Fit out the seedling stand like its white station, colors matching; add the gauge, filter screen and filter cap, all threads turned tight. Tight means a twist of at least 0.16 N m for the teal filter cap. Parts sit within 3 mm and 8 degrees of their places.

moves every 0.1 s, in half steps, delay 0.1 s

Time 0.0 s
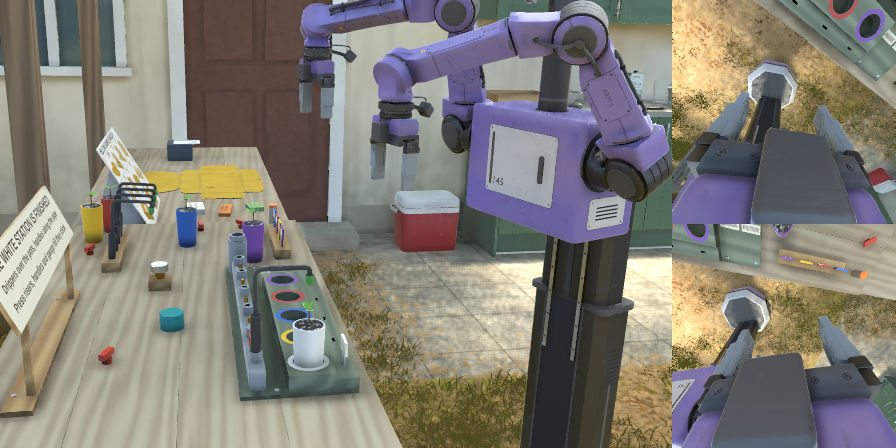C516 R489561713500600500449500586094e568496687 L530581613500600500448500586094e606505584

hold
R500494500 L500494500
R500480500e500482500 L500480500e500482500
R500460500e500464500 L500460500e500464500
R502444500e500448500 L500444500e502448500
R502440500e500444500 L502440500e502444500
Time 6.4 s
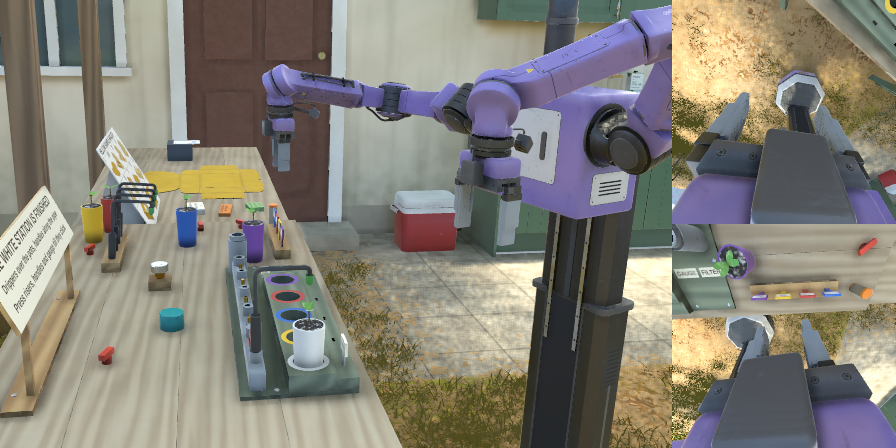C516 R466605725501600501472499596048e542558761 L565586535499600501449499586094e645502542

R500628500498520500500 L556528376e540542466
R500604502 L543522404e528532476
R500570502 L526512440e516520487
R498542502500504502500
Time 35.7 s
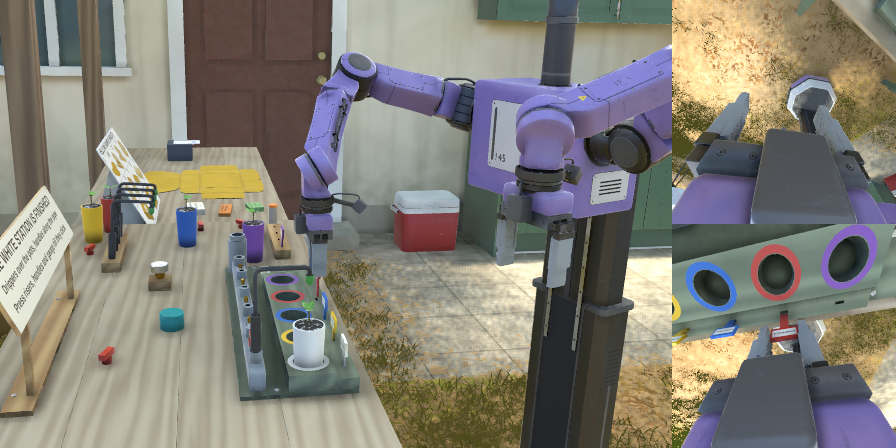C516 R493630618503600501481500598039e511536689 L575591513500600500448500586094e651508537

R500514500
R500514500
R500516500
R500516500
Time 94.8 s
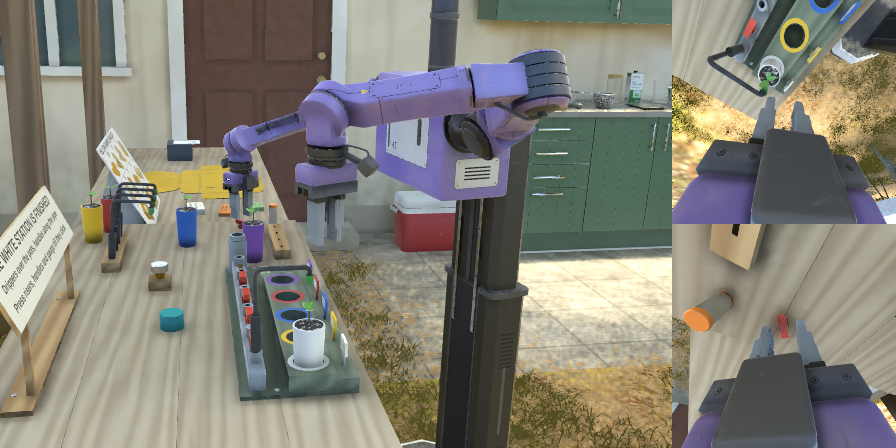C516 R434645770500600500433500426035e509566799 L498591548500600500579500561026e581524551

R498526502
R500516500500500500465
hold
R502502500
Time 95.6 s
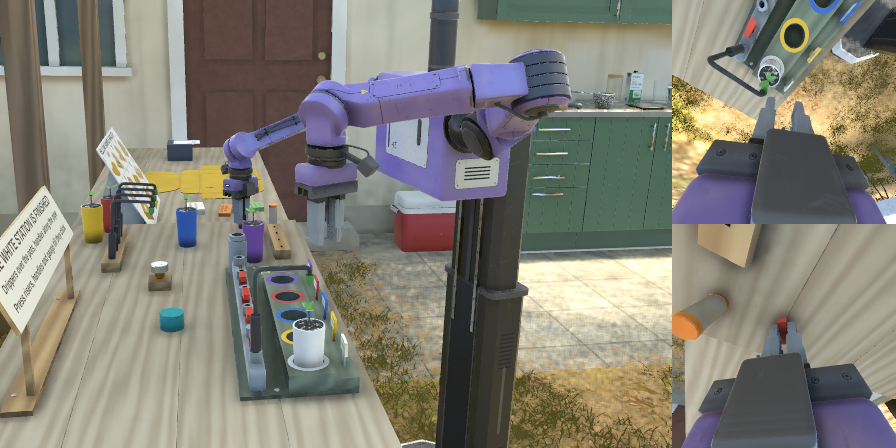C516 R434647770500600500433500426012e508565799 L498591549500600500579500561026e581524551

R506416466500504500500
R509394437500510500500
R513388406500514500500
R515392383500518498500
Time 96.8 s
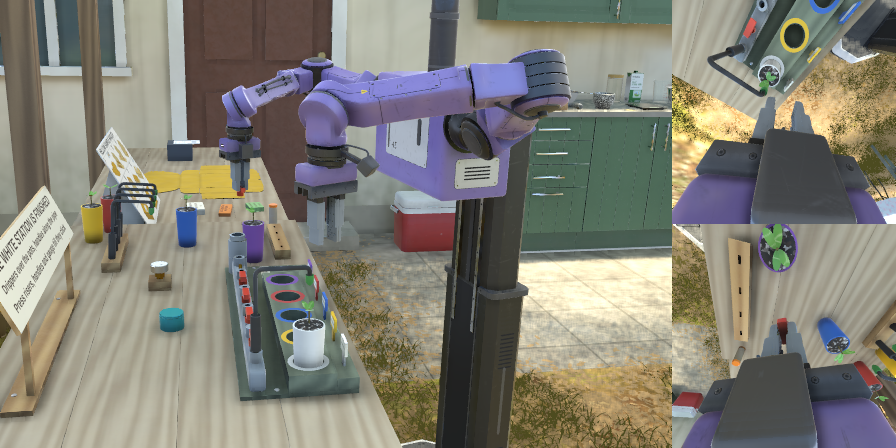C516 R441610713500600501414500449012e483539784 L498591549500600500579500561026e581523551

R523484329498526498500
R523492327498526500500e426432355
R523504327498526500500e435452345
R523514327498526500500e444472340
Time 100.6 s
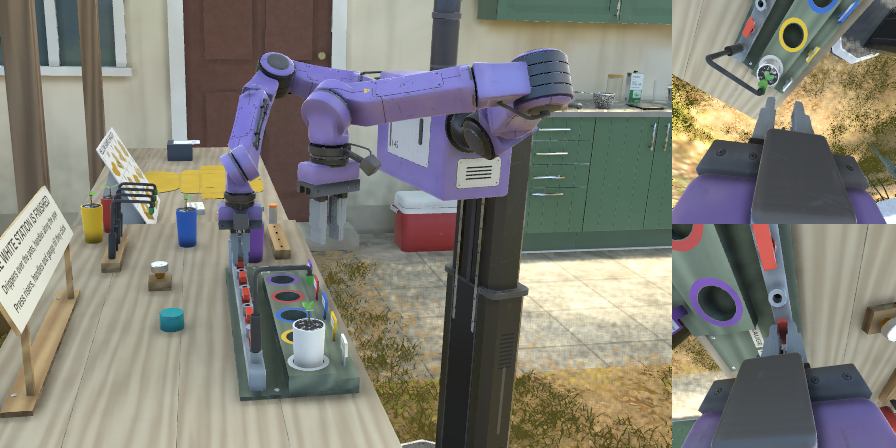C516 R449636647499600500402499481012e461539718 L499591549499600500579501561026e581524551

hold
hold
hold
hold
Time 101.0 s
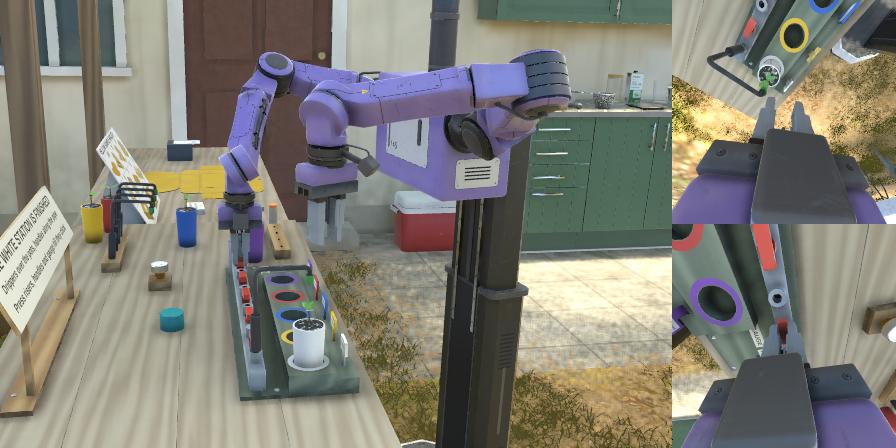C516 R449636647500600500402500481012e461538718 L498591549500600500579500561026e581524551

R500500500 L498502498
R500496500
hold
hold
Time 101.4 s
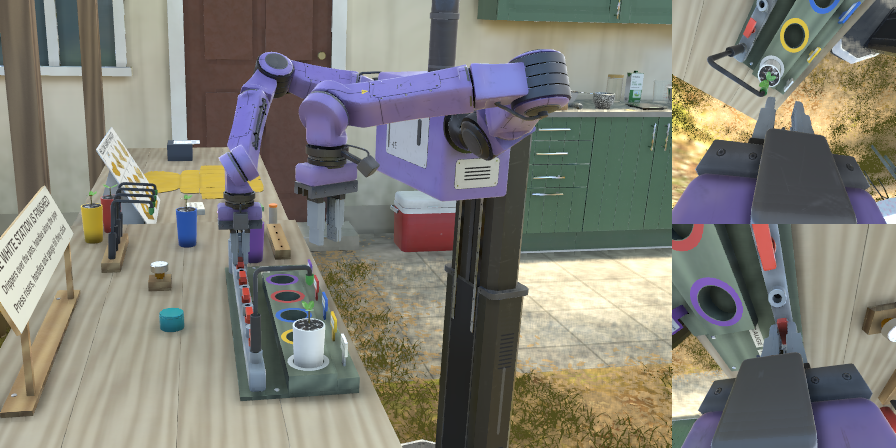C516 R449636647500600500402500481012e461538718 L498591548500600500579500562026e581524551

hold
R500500500
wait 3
R500500500500500500514
hold
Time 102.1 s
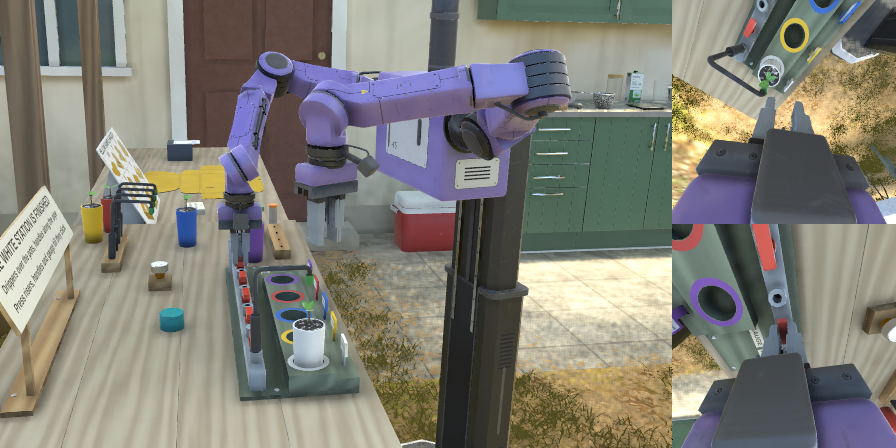C516 R449636647500600500402500481026e461538718 L498591548500600500579500561026e581524551

R500498502
R501480504
R499454508500502500500
R501428528500512500500
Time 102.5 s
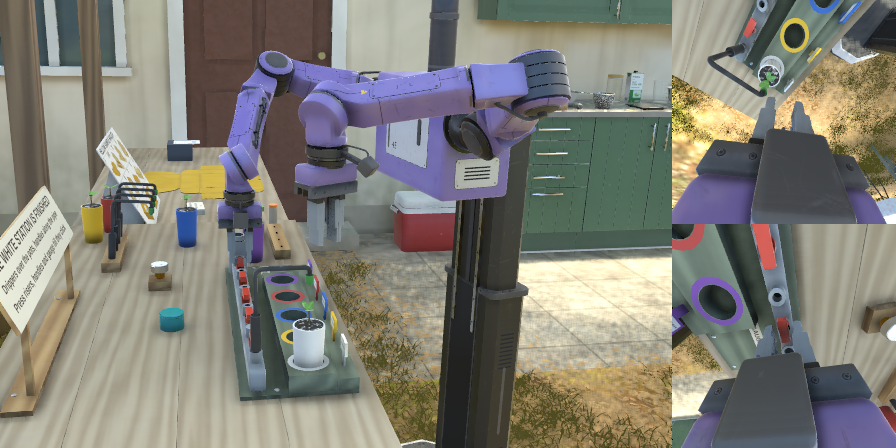C516 R449633647500600500402500482026e462536719 L498591548500600500579500561026e581524551

R502412555500524500515e510440567
R504410589500540498500
R505412615500550498528
R505422633502558498500
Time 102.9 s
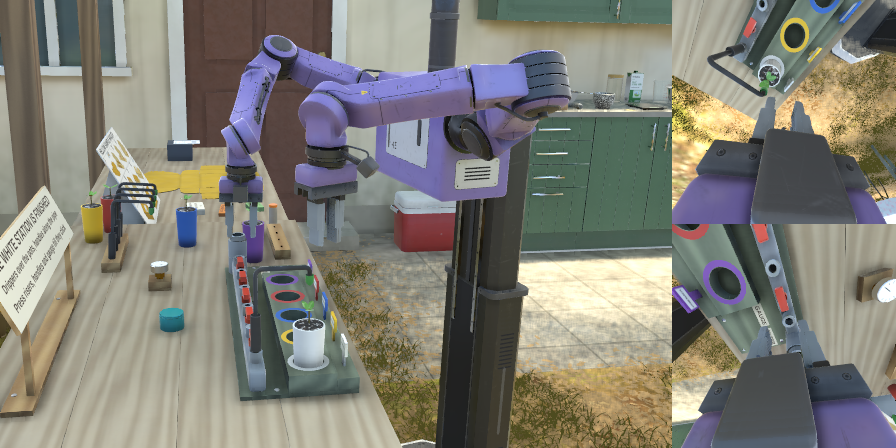C516 R449617662500600499400500503059e464525732 L498591548500600500579500561026e581524551

R506430643502560500517e548446636
R509444647502564500500e555462640
R509454649502564500500e561482641
R509476635502560498500e558498626
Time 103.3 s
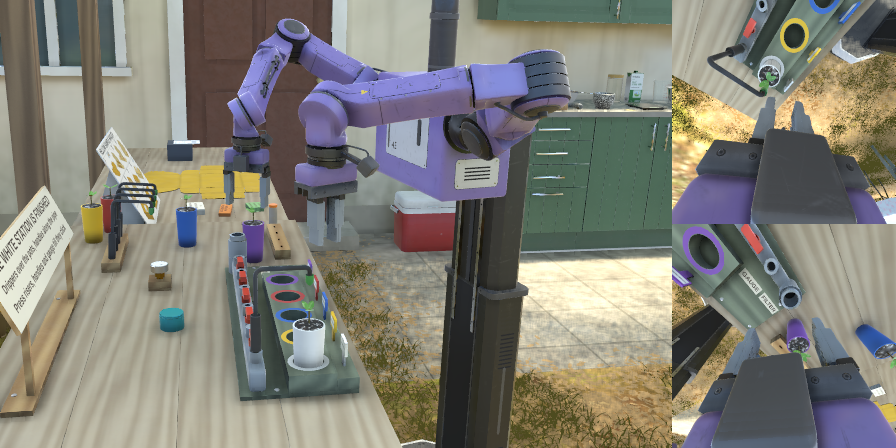C516 R450608685499600500407499538076e472518755 L498591548500600500579500561026e581524551

R506500617502550498500e550512603
R505526582502536498500
R503544550502522500500
R502546524
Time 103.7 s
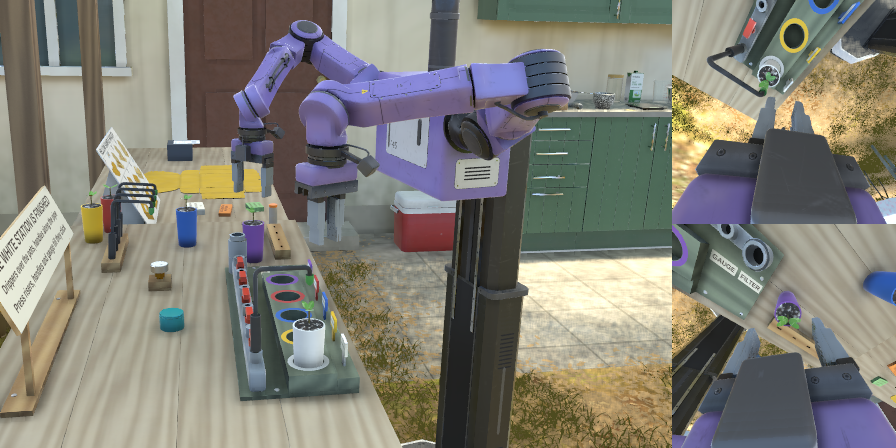C516 R451611698500600499416500555076e479520769 L498591549500600500579500561026e581524551

R499534508
R500522502
hold
R500506502
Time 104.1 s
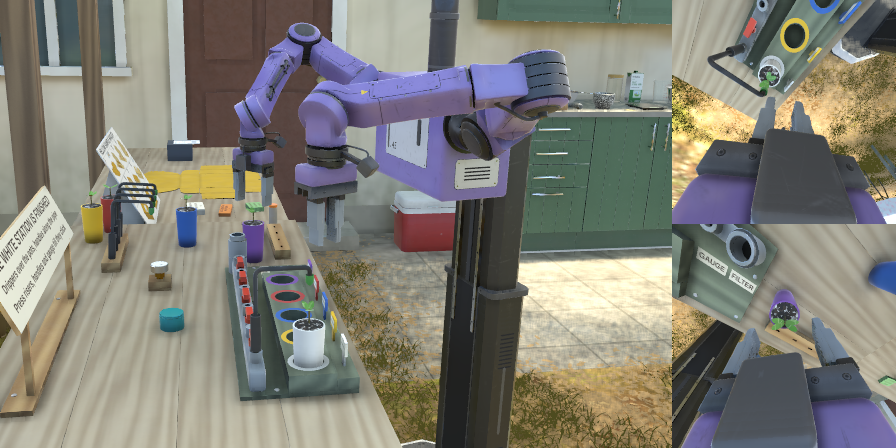C516 R451615699500600500417500556076e478521768 L498591548500600500579500562026e581524551

hold
hold
hold
R500522500
R500544502
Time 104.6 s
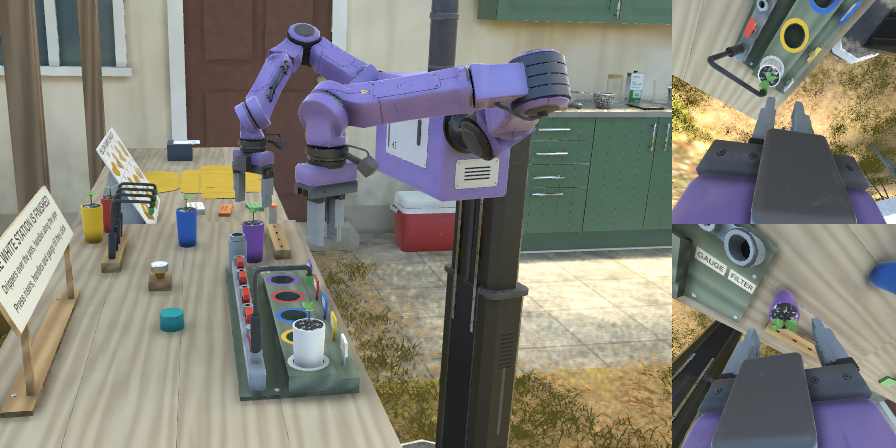C516 R451616699500600500417500556076e477522768 L498591548500600500579500561026e581524551

R500572502e474528482
R498588502
R498586500
R500572500
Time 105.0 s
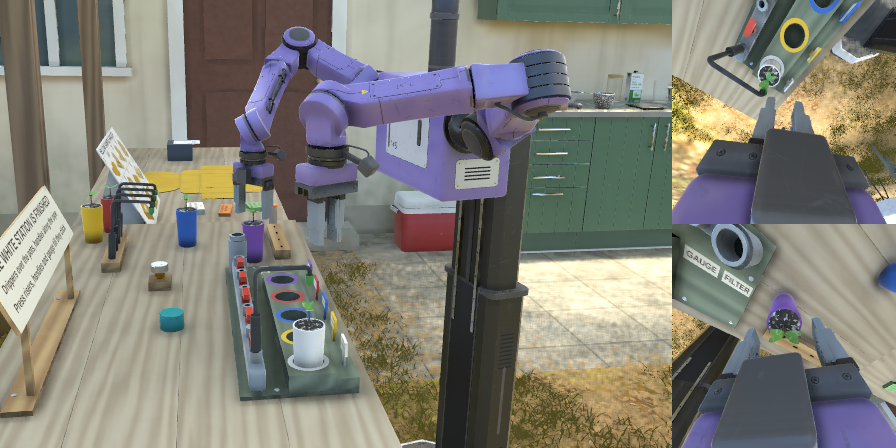C516 R451629699500600500417500556076e473526765 L498591548500600500579500561026e581524551

R500546500
R502524500500500500476
hold
hold
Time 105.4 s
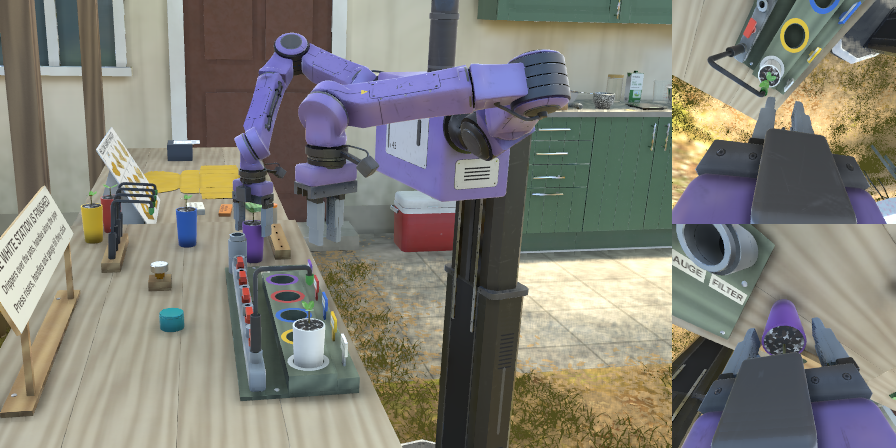C516 R451635699500600500417500556055e471528762 L498591548500600500579500561026e581524551

hold
R500496500
R500474500500500500497
R500446498e519482523
R504414489
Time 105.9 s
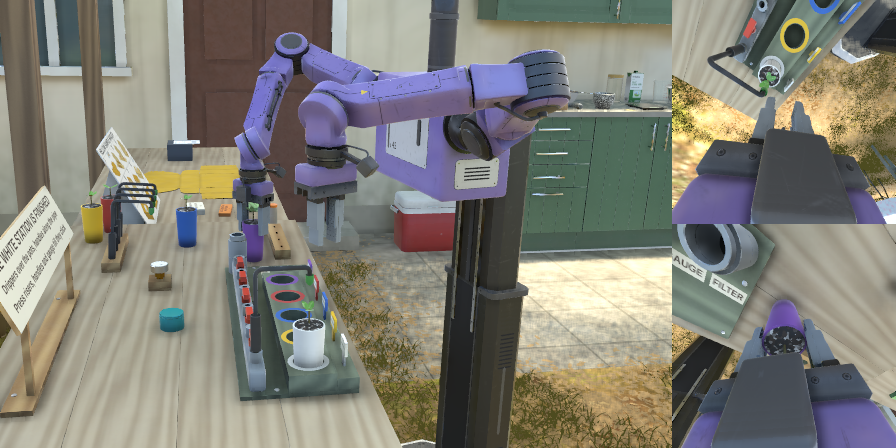C516 R451632699500600500417500556055e472527763 L498592548500600500579500561026e581524551

R511396472
R522386443500500500500
R533384415e511436451
R542396386e502438422
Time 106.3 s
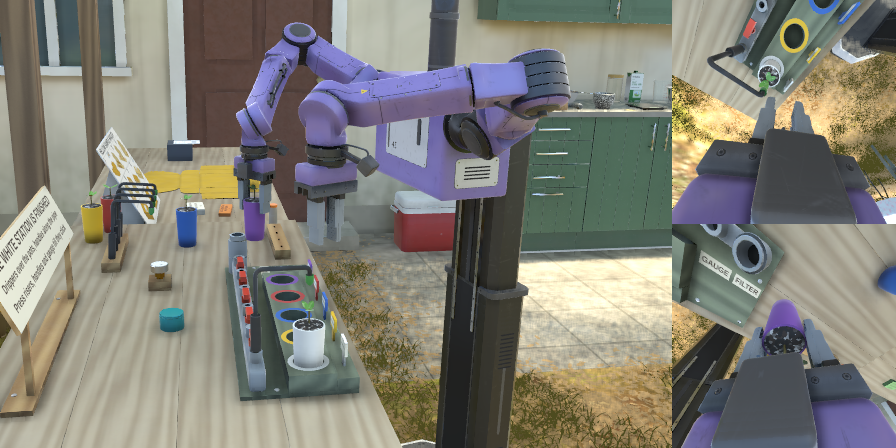C516 R454614692500600500417500556055e475518762 L498591549500600500579500561026e581524551

R550414367e495442399
R556440353e491452376
R561464346e490464361
R561492344e491482351
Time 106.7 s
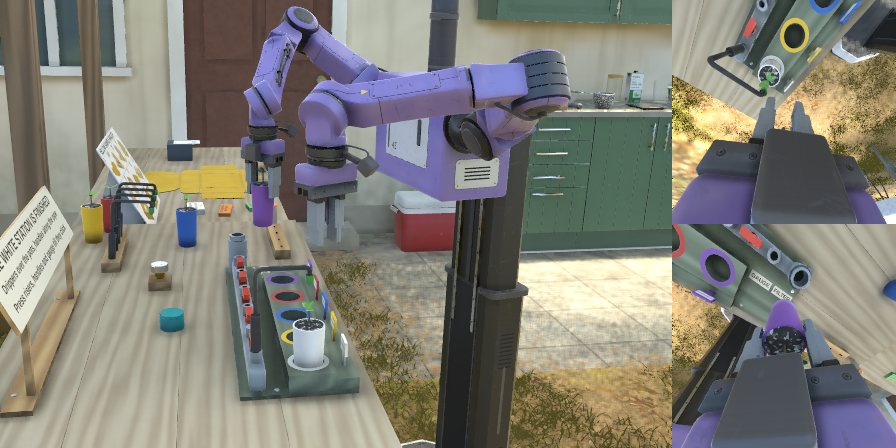C516 R462603670500600501417499556055e474510743 L498591548500600500579500561026e581524551

R561520344e491502345
R555554358e490524349
R548580375e490542361
R535592412
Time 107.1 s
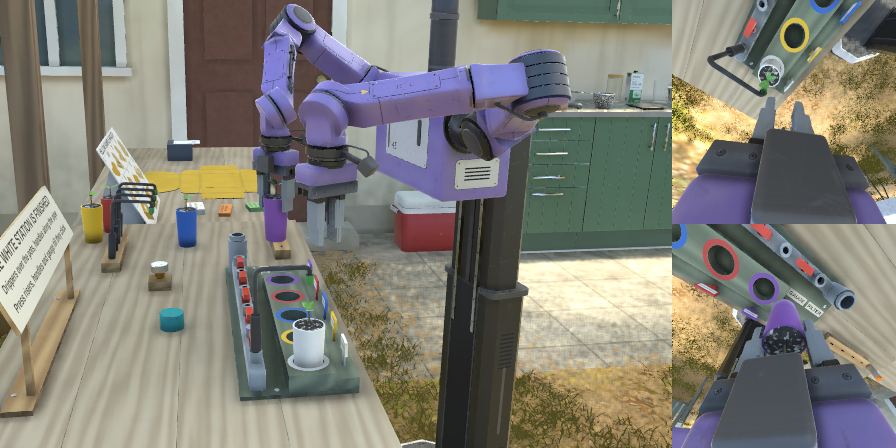C516 R472611644500600501417499556055e473511718 L498591548500600500579500562026e581524551

R523588447
R510566476
R505542493
R500522500
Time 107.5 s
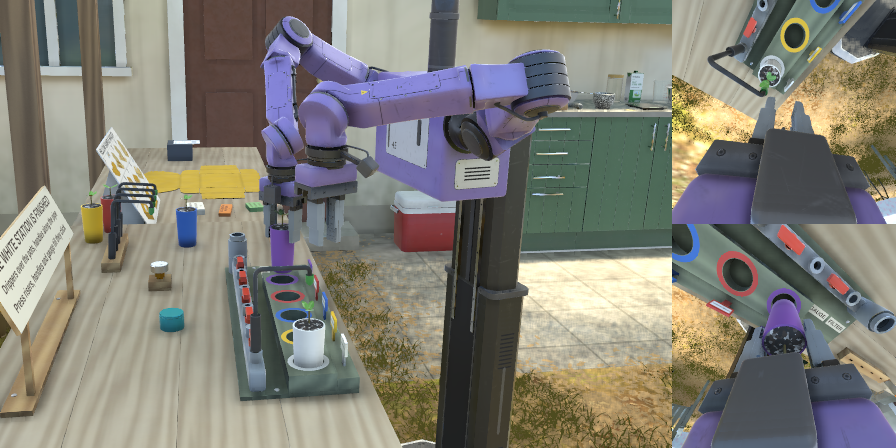C516 R474621640500600501417500556055e472517708 L498591548500600500579500561026e581524551

hold
R500504500
hold
hold
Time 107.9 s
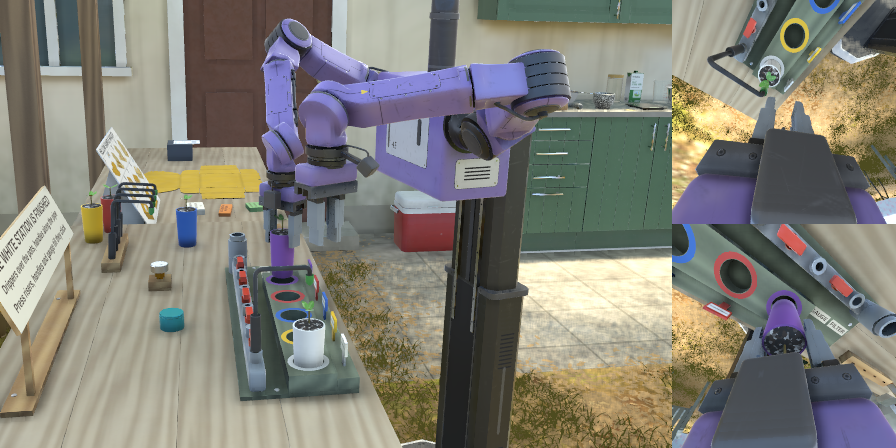C516 R474622640500600500417500556055e472518708 L498591548500600500579500561026e581524551

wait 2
R500502502
R500504502
R500510502
R500512500
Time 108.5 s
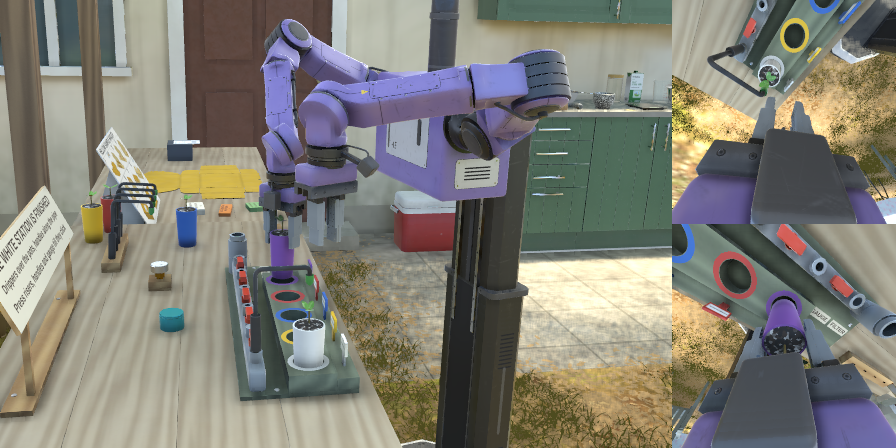C516 R474623640500600500417500556055e472518707 L498591548500600500579500561026e581524551

R500514500
R500514500
R500514502
R500514502
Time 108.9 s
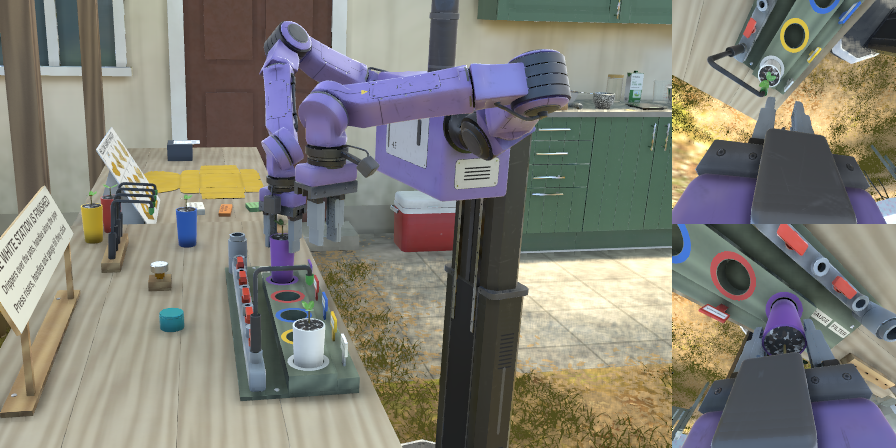C516 R474626640500600500417500556055e471520706 L498591548500600500579500561026e581524551

R500512500
R502512500e494512499
R502512500e494512499
R500514500
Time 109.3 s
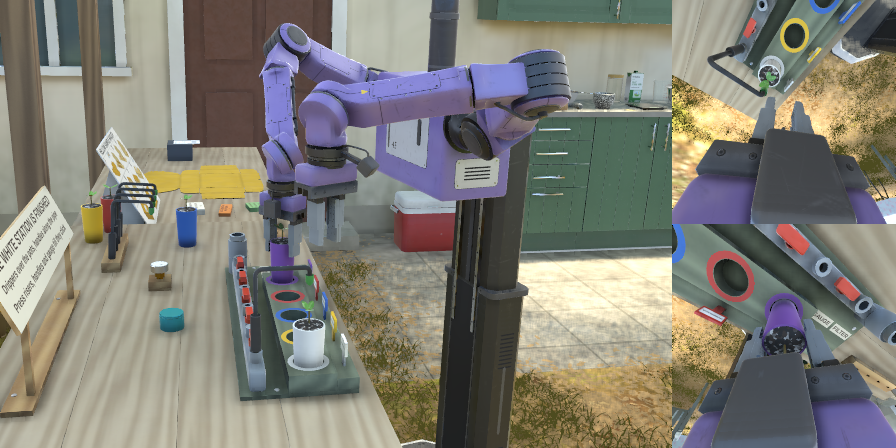C516 R474628640500600500417500556055e471521706 L498591548500600500579500561026e581524551

R500514500
R500514500
R500514500
R500514500
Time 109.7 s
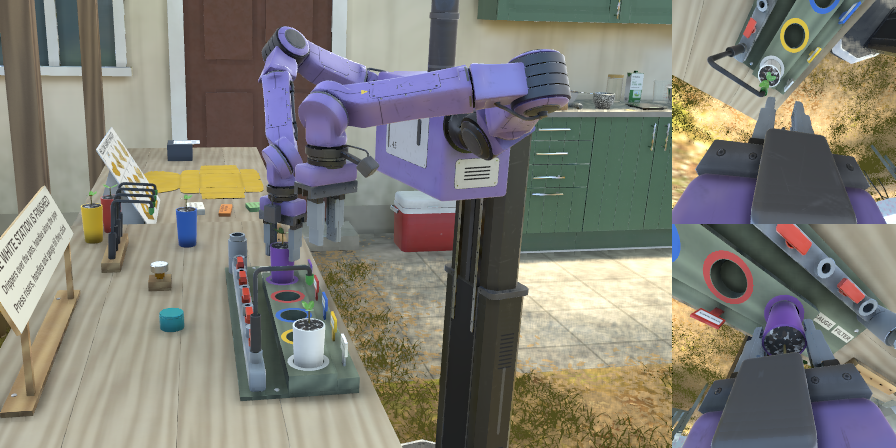C516 R474630640500600500417500556055e470523705 L498591548500600500579500561026e581524551

R500514502
R500514502
R500514502
R500514500
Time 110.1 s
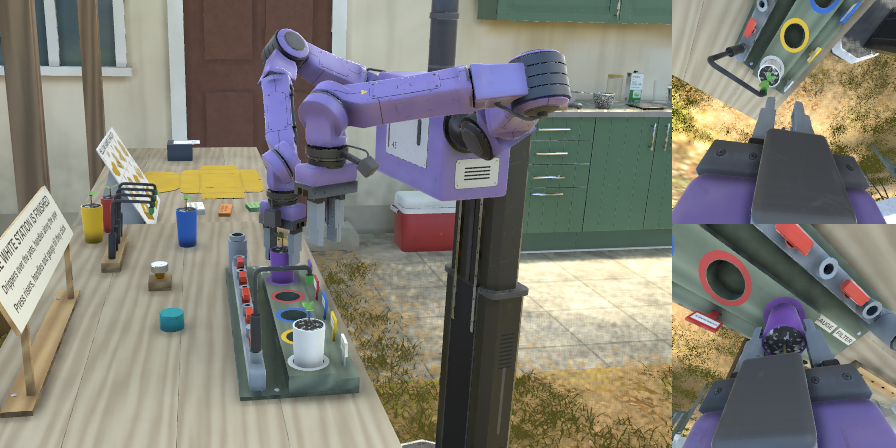C516 R474633640500600500417500556055e470524704 L498591548500600500579500561026e581524551

R500498500
hold
hold
hold
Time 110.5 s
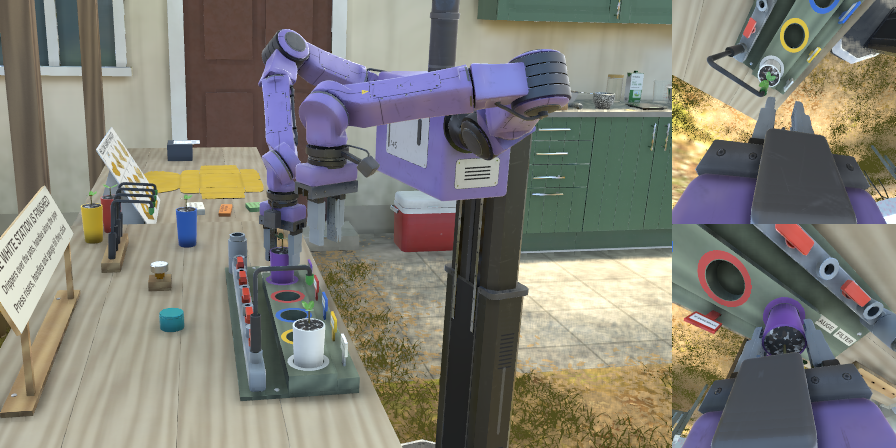C516 R473633640500600500417500556055e470524704 L498592548500600500579500561026e581524551

hold
hold
R502498502500500500515
R502500500
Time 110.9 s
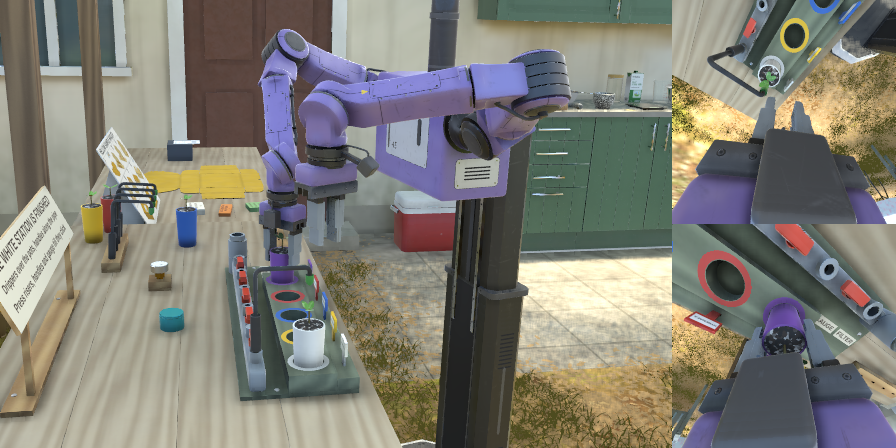C516 R474633640500600500417500556057e470524704 L498591548500600500579500561026e581524551

hold
hold
hold
R500484502
R500456502
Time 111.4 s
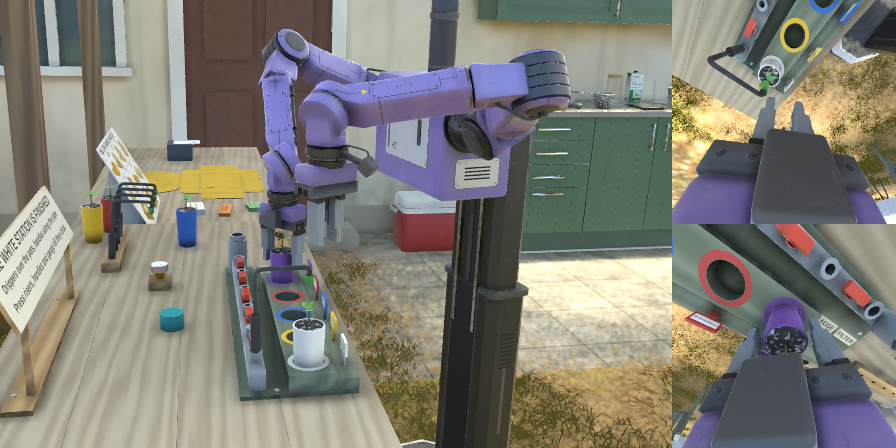C516 R474633640500600500417500556070e470524704 L498591548500600500579500561026e581524551

R498424500
R500400500e511450539
R493394507e511452547
R486400521500504500500e510456555
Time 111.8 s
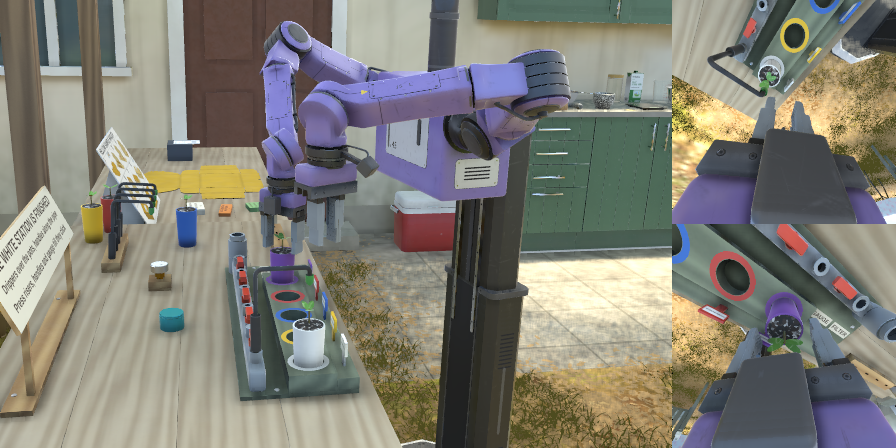C516 R474618640500600500417500556070e472516709 L498591548500600500579500561026e581523551

R462416546500508500500e505460572
R439430576500514500500e501468593
R416450605500518500500e497480613
R403470624500520498503e496492619
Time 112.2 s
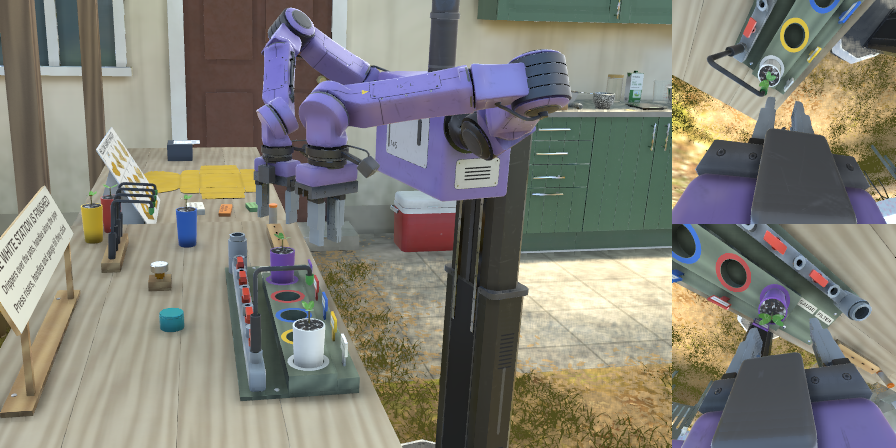C516 R465606650500600500421500561070e473510723 L498592548500600500579500561026e581524551

R397484633502522500500e498504618
R395492634502522500500e501512614
R395496634502524500500e504520607
R395498634502524500500e508524600
